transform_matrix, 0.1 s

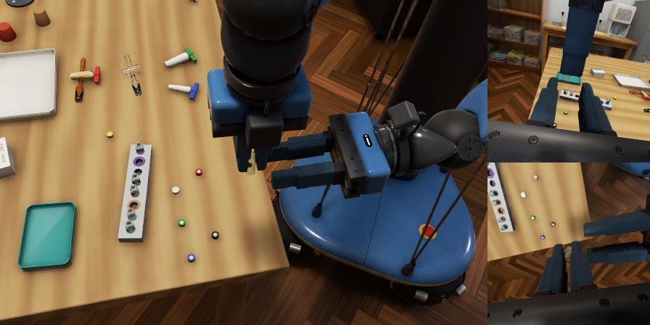R 519 -269 190, -1 0 -100, -50 87 0, 11. L 501 -238 163, 50 -86 -9, -87 -50 0, 29. Camera 817 -186 622, -54 -17 -82, -36 93 5
right matrix: -0.866 -0.500 -0.012 0.519 -0.500 0.866 -0.004 -0.269 0.012 0.002 -1.000 0.190; gripper: 0.011
left matrix: 0.043 -0.865 0.500 0.501 -0.076 -0.502 -0.862 -0.238 0.996 -0.001 -0.087 0.163; gripper: 0.029

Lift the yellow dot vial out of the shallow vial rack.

right matrix: -0.859 -0.501 -0.104 0.522 -0.497 0.866 -0.060 -0.266 0.121 0.000 -0.993 0.190; gripper: 0.006
left matrix: 0.043 -0.865 0.500 0.506 -0.075 -0.502 -0.862 -0.243 0.996 -0.001 -0.086 0.162
